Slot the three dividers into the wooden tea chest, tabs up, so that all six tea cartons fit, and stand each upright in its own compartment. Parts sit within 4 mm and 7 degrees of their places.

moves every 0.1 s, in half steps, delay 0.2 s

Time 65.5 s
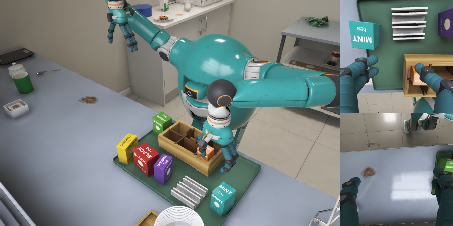C536 R448594510500600500576500435126t500425646i512574647m488574647e437571574 L531639382500600501430499571065t500542646i512459647m488459647e604586395

L512526442497504500500
L504518471
hold
hold
hold
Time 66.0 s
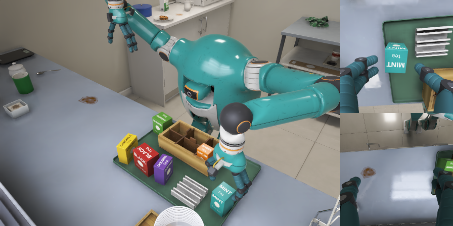C536 R448594510500600500576500435126t500425646i512574647m488574647e437571574 L534642365499600500433499574066t500542646i512459647m488459647e604588394

L501514498498502499500t500496500i500504500m500504500
L502528497t500495500i500505500m500505500
L501528498
L500520500t500495500i500505500m500505500
Lt500495500i500505500m500505500
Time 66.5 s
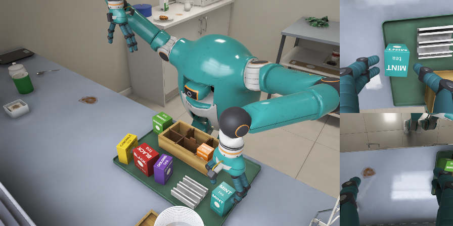C536 R448594510500600500576500435126t500425646i512574647m488574647e437571574 L535646364500600499433500575059t500539646i512462647m488462647e604589394

Lt500495500i500505500m500505500
L500500500t500495500i500505500m500505500
Lt500495500i500505500m500505500
Lt500494500i500505500m500506500
L500496500t500499500i500506500m500506500
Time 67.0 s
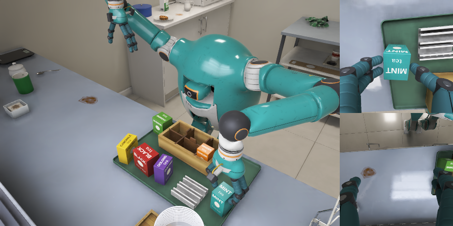C536 R448594510500600500576500435126t500425646i512574647m488574647e437571574 L535648364500600499433500575046t500532646i512469647m488469647e604590393

L500478500t500497499i500502499m500502499
L500452503t500493498i500504499m500504499
L500424510t500488497i500506498m500506498
L499404522t500488497i500507498m500507498
L499406550501498498500i500508498m500508498e502464514
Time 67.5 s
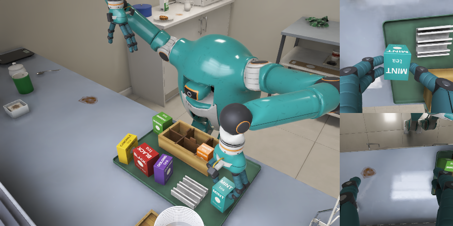C536 R448594510500600500576500435126t500425646i512574647m488574647e437571574 L535641365500600499433500575042t500530646i512471647m488471647e604589394

L499422580501494498500
L502454602500494497500
L502484612500494497500
L501498616500494500500
L501500616500494500500
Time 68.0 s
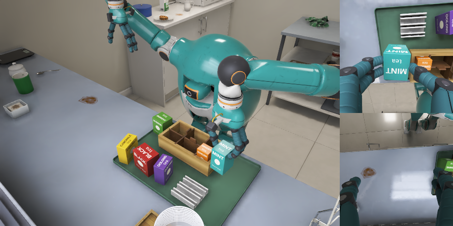C536 R448594510500600500576500435126t500425646i512574647m488574647e437571574 L535622385501600498431502572041t500529645i512471647m488471647e606581397

L501500606501494498500
L501502589501494498500e495482507
L500510559
L500514532
L501510513
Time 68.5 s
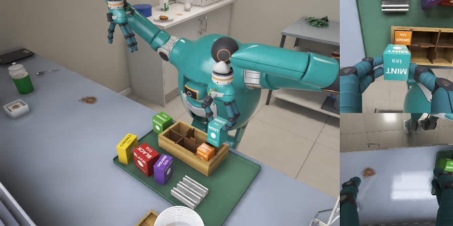C536 R448594510500600500576500435126t500425646i512574647m488574647e437571574 L536622412501600497427503568041t500529645i512471647m488471647e608578399

L500504503
L500500500502500501500
hold
L498502499
L496512499503498500500
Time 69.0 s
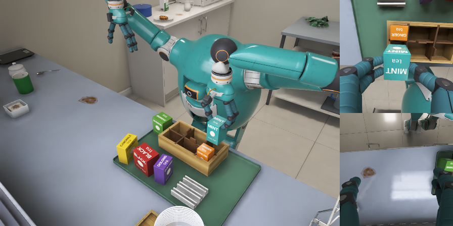C536 R448594510500600500576500435126t500425646i512574647m488574647e437571574 L536624415501600498427502568041t500529645i512471647m488471647e608577399

L496524499506498499500
L497532500
L500536500
L500546500
L500556500
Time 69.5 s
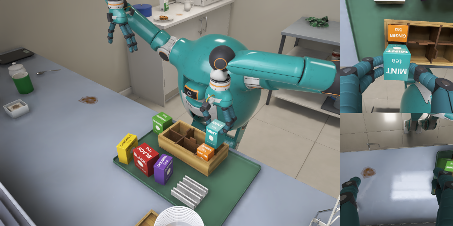C536 R448594510500600500576500435126t500425646i512574647m488574647e437571574 L535629415502600501426501568041t500529645i512471647m488471647e607579398

L500558500
L500552500
L500536500
L500518500
L500506500
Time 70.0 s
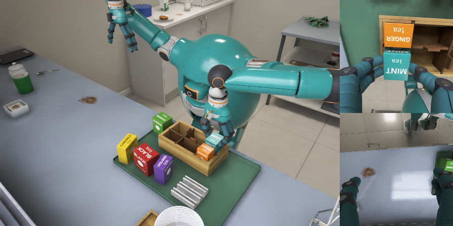C536 R448594510500600500576500435126t500425646i512574647m488574647e437571574 L535644415502600501426501567041t500529645i512471647m488471647e607583396

L500502500
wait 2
L500500500t500492498i500506499m500506499
L500502500t500497500i500502500m500502500
L500500500t500501500i500499500m500499500
L500494500t500502500i500498500m500498500
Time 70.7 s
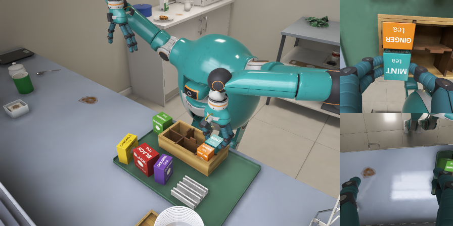C536 R448594510500600500576500435126t500425646i512574647m488574647e437571574 L535645415501600501426500567041t500529645i512471647m488471647e607584396

L500480500t500503500i500497500m500497500e501488506
L495468504500504500500t500504500i500496500m500496500
L481470516500518500500t500512500i500489500m500489500
L465480529500536500500t500513500i500488500m500488500
L441492549502560501500t500510500
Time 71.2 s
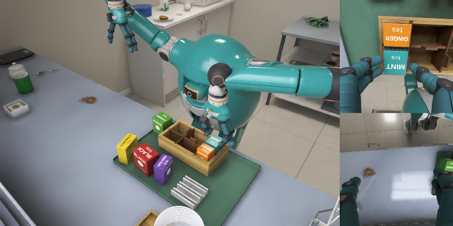C536 R448594510500600500576500435126t500425646i512574647m488574647e437571574 L535640415501600501428500570049t500534646i512467647m488467647e607582397

L419498565502580501500e393486488
L410500576500590500500e374488494
L405500580502596501500e366492506
L405500580502598501500e368498517
L406500578503596502500
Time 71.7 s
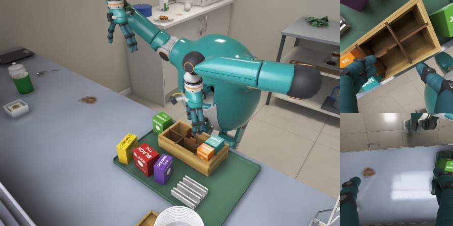C536 R448594510500600500576500435126t500425646i512574647m488574647e437571574 L515639432502600500488500599072t500545646i512456647m488456647e583579395

L414502574503588502500
L425504565500578503500
L446516545500556503500
L468524529502534501500
L485518511502516501500
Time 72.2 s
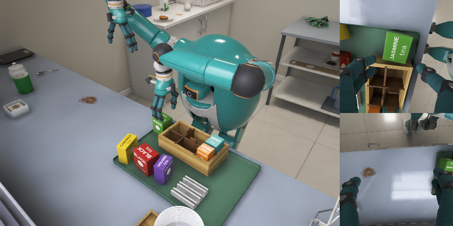C536 R448594510500600500576500435126t500425646i512574647m488574647e437571574 L492639452501600500565499576072t500545646i512456647m488456647e550581402

L496506502
L500500500e504492501
L500500500499500502500
hold
L500504500t500496500i500504500m500504500
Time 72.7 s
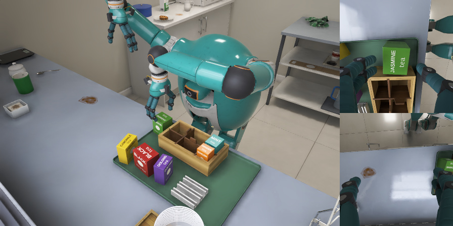C536 R448593510500600500576500435126t500425646i512574647m488574647e437571574 L489642454501600500572499569072t500545646i512456647m488456647e545584404

L501522498t500495500i500505500
L501540498499502502500m500505500
L500538500t500495500i500505500m500505500
L500524500t500495500i500505500m500505500
L500510500t500495500i500505500m500505500
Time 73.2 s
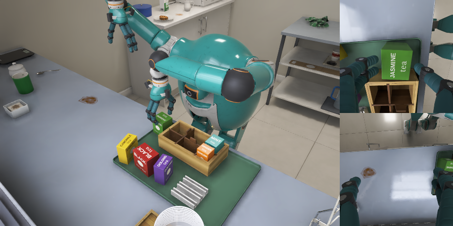C536 R448594510500600500576500435126t500425646i512574647m488574647e437571574 L489648454500600500573500568063t500541646i512460647m488460647e545585403

Lt500495500i500505500m500505500
L500500500t500495500i500505500m500505500
Lt500495500i500505500m500505500
Lt500497499i500502499m500502499
L500496500t500492498i500506499m500506499
L500478500t500486497i500510498m500510498
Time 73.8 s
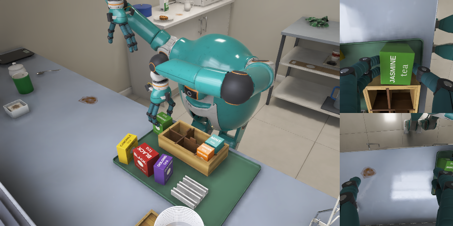C536 R448594510500600500576500435126t500425646i512574647m488574647e437571574 L489650454500600500573500568051t500534646i512466647m488467647e544587403

L500452500t500485497i500511498m500512498
L500426500t500485497i500512498m500512498
L505410496i500513497m500513497e519452511
L523414482500496500500
L546432466499494502500
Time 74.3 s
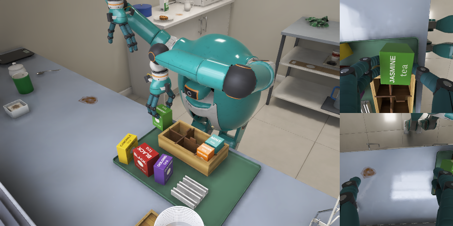C536 R448594510500600500576500435126t500425646i512574647m488574647e437571574 L490638454500600500573501568048t500533645i512467647m488467647e545583404

L564462455499494502500
L572488450499492502500
L560500457
L544500470498496499500
L523500485e528496495
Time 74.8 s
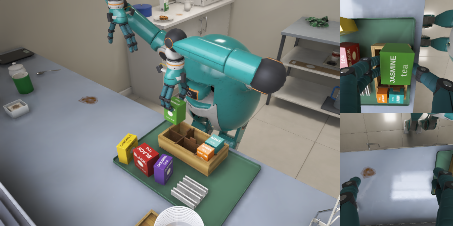C536 R448594510500600500576500435126t500425646i512574647m488574647e437571574 L504626443498600499569503572048t500533646i512468646m488468646e562577399

hold
hold
hold
L498510499504498498500
L501522498505498496500
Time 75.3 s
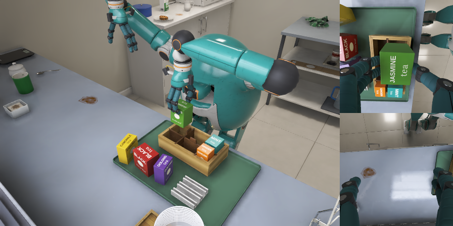C536 R448594510500600500576500435126t500425646i512574647m488574647e437571574 L508626440498600498568503573048t500533646i512468646m488468646e569577397

L501532498
L500536500501500498500
L500546500
L500558500
L500560500e500522490
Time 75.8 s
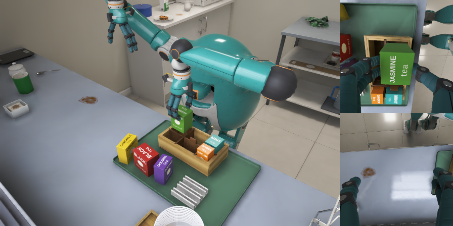C536 R448594510500600500576500435126t500425646i512574647m488574647e437571574 L508634440500600501567499574048t500533646i512468646m488468646e569580396

L500552500
L500536500
L500520500
L500508500
hold
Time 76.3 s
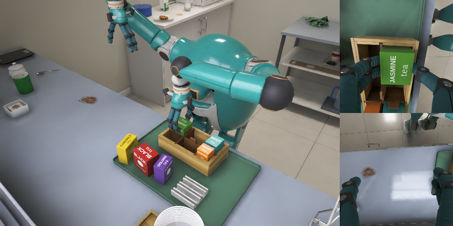C536 R448594510500600500576500435126t500425646i512574647m488574647e437571574 L508647440501600501567499574048t500533646i512468646m488468646e567586394

hold
L500502500t500492498i500506499m500506499
Lt500499500i500500501m500500501
L500500500t500501500i500498500m500498500
L500494500t500502500i500497500m500497500
L500480500t500503500i500497500m500497500
L498464496t500508500i500493500m500493500
L492462477500496500500t500513500i500488500m500488500
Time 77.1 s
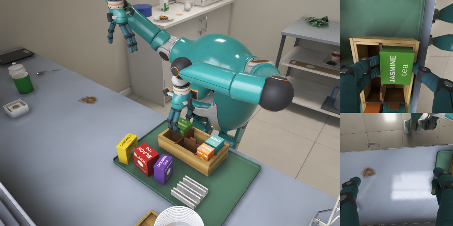C536 R448594510500600500576500435126t500425646i512574647m488574647e437571574 L508646440500600501568499574053t500536646i512465647m488465647e567587393

L484468454500492500500t500511500i500490500
L473482424500488500500t500506500
L463494400499484502500e510506497
L461502389499482502500e502508497
L459500388497482500500e492512497
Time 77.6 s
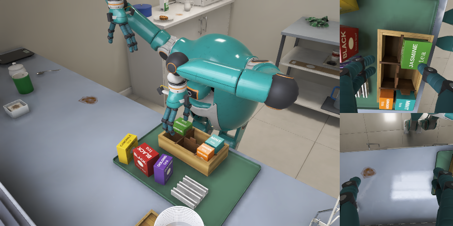C536 R448594510500600500576500435126t500425646i512574647m488574647e437571574 L503639427500600501562499578077t500548646i512454647m488454647e570585393

L460502391497482500500e486514500
L463506400497484500500e477510501
L473514424497488500500e480512501
L482522453499492502500
L491518479
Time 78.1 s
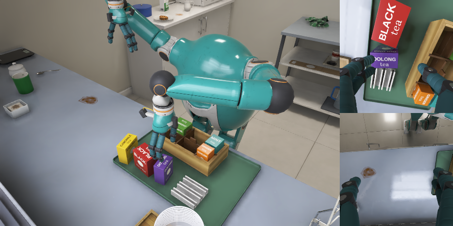C536 R448594510500600500576500435126t500425646i512574647m488574647e437571574 L493639399500600500549500587077t500548646i512454647m488453647e568588393

hold
hold
hold
L500524500t500496500i500504500m500504500
L502544501498502499500t500495500i500505500m500505500
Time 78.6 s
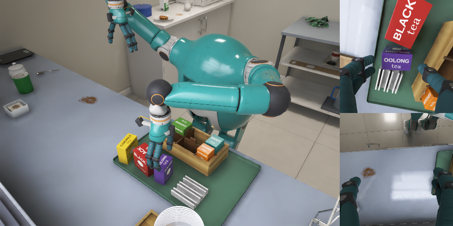C536 R448594510500600500576500435126t500425646i512574647m488574647e437571574 L491642394499600500547500588077t500548646i512454647m488453647e566591393

L502542501
L499522502500500500500t500496500i500505500m500505500
L500510500t500496500i500505500m500505500
Lt500496500i500505500m500505500
L500500500t500495500i500505500m500505500
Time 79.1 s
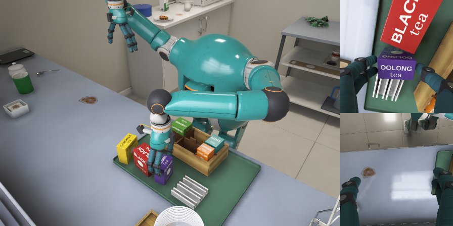C536 R448594510500600500576500435126t500425646i512574647m488574647e437571574 L491650394500600500547500588066t500542646i512459647m488459647e566594392

Lt500495500i500505500m500505500
Lt500500499i500501500m500501500
L500496500t500495499i500504499m500504499
L500478500t500489498i500508499m500508499
L500452500t500484497i500511498m500511498
L500422500
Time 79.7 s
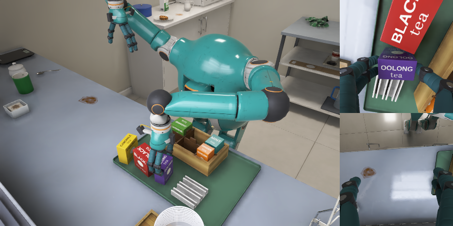C536 R448594510500600500576500435126t500425646i512574647m488574647e437571574 L491650394500600500547500588059t500540645i512463647m488463647e566594392

L500404503500496500500t500484497i500512498m500512498
Re502500501 L503404517500482500500e495450518
L506420536500464500500
L513450558498440499500
L516478578498418499500
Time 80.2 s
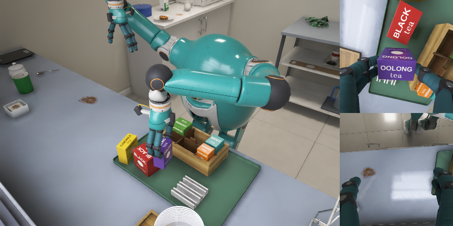C536 R448594510500600500576500435126t500425646i512574647m488574647e437571574 L491630396499600500542500591056t500537645i512464646m488464646e565585395

L518496586498408499500
L518500586498406499500e507466515
L519500584500408500500e505462518
L517502580500414500500
L512512560500434500500
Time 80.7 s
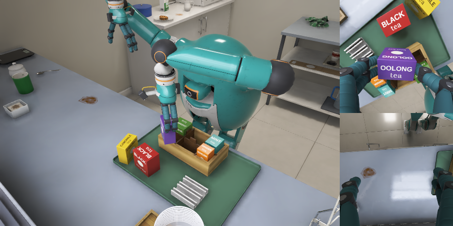C536 R448593510500600500576500435126t500425646i512574647m488574647e437570574 L496623416501600498469502595056t500537645i512464646m488464646e567576398

L506520536500458500500
L504514515500480500500
L502504504
hold
hold
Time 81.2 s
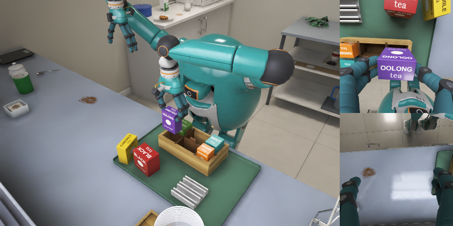C536 R448594510500600500576500435126t500425646i512574647m488574647e437570574 L499626430502600498426503567056t500537645i512464646m488464646e567571401

L500512500503500500500
L497524500506500499500
L497532500
L500536500
L502548501
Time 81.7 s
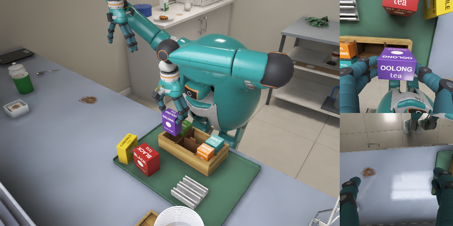C536 R448594510500600500576500435126t500425646i512574647m488574647e437570575 L499629430502600500426501567056t500537645i512464646m488464646e566573400

L500556500e496518492
L500558500e495516494
L500552500
L502536501
L500520500
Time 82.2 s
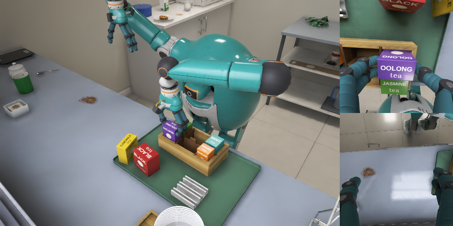C536 R448594510500600500576500435126t500425646i512574647m488574647e437571574 L499643430502600501426501567056t500537645i512464646m488464646e565578398

L500508500
hold
hold
L500502500t500489499i500510499m500509499
Lt500496500i500503500m500503500
L500498500t500501500i500499500m500499500
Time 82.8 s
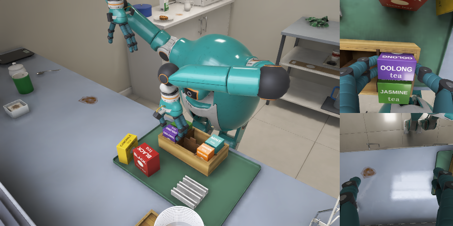C536 R448594510500600500576500435126t500425646i512574647m488574647e437571574 L499648430502600500426501567056t500537645i512464646m488464646e564580397

L500494500t500502500i500498500m500498500
L498480499t500503500i500497500m500497500
L498468499t500504500i500496500m500496500
L500474500t500506500i500494500m500494500
Lt500504500m500496500
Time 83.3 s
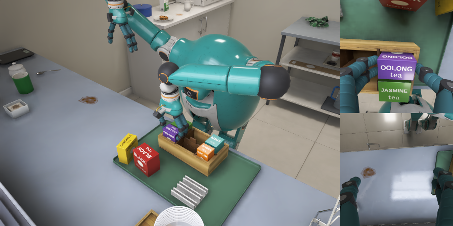C536 R448594510500600500576500435126t500425646i512574647m488574647e437571574 L499646430502600501426501567061t500540645i512462647m488461647e565580397

Li500497500
Lm500499500
L496498499t500496500i500504500m500504500
L476484495500496500500t500495500i500505500m500505500
L451472490500490500500t500495500i500505500
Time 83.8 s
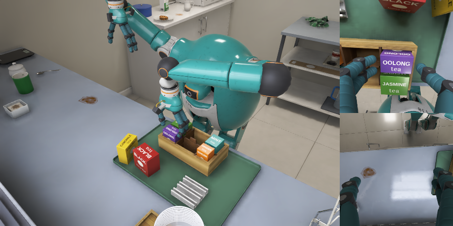C536 R448594510500600500576500435126t500425646i512574647m488574647e437571574 L499642430502600501426501567071t500545645i512456647m488457647e565578397

L415476479500482500500i500502500m500502500
L385486472499476502500t500493499i500505499m500505499
L374498470499472502500t500497500i500502500m500502500e402508546
L376510471498474503500t500501500i500501500m500501500
L404522476498480503500m500499500
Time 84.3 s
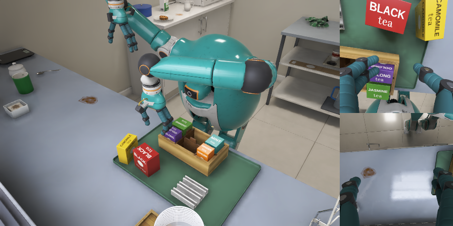C536 R448594510500600500576500435126t500425646i512574647m488574647e437571574 L481637426502600501418501558060t500539645i512461647m488462646e551579402

L436532484498486503500i500499500m500499500
L468522490t500501500
L491508496499498502500
hold
hold
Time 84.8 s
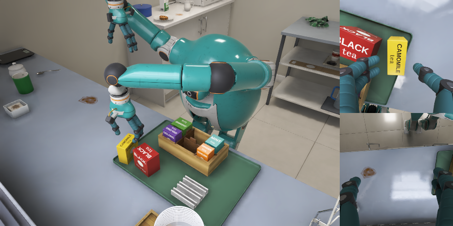C536 R448594510500600500576500435126t500425646i512574647m488574647e437570574 L458642421500600501410500543060t500539645i512462646m488463646e533584412

L500514497499500502500t500496500i500504500m500504500
L499528494t500495500i500505500m500505500
L499528494
L500520497t500495500i500505500m500505500
L500510500t500495500i500505500m500505500
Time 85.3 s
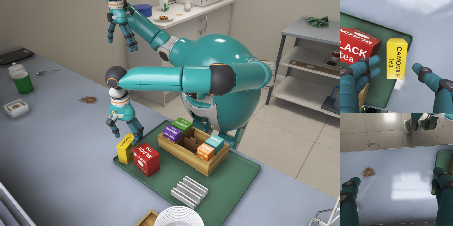C536 R448594510500600500576500435126t500425646i512574647m488574647e437570574 L458645420499600500410500543055t500537645i512464646m488465646e533586412

Lt500495500i500505500m500505500
Lt500495500i500505500m500505500
Lt500495500i500505500m500505500
Lt500495500i500505500m500505500
L499496502t500495500i500505500m500505500
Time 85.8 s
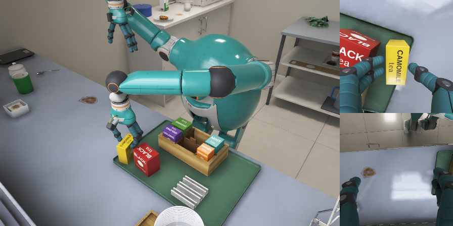C536 R448594510500600500576500435126t500425646i512574647m488574647e437570574 L458648420499600500410499543041t500530645i512471647m488472646e533587411

L500478500t500501500i500505500m500499500
L500452500t500497499i500502499m500502499
L500422500499498502500t500492498i500504499m500505499
L504404501500496500500t500488497i500506498m500508498
L518406498500488500500
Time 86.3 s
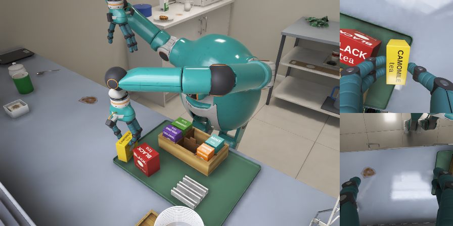C536 R448594510500600500576500435126t500425646i512574647m488574647e437571574 L458643420499600500410499543036t500528646i512475647m488474647e533585412

L538422498500474500500i500508498m500508498
L567454496501456498500
L592482494501440498500e587462464
L608498493501430498500
L614498495501424498500
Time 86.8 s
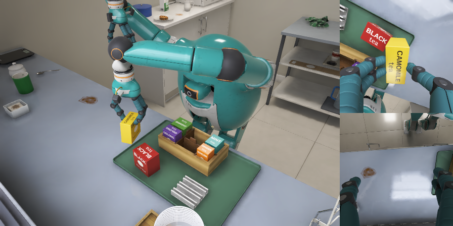C536 R448594510500600500576500435126t500425646i512574647m488574647e437570574 L467622420499600500403499524033t500526645i512475647m488475646e541574412

L617500494501422498500
L615500493500424497500
L607500495500430497500e602484491
L592502494502438497500e590490497
L567508496501454498500
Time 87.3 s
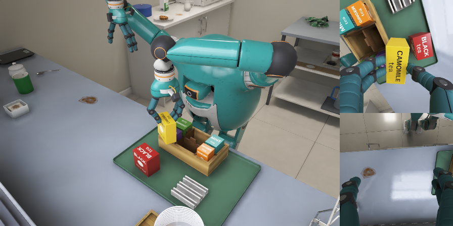C536 R448594510500600500576500435126t500425646i512574647m488574647e437571574 L497621417500600499410499456033t500526645i512475647m488475646e571567403

L541514497501472498500
L518510498501486498500
hold
hold
hold
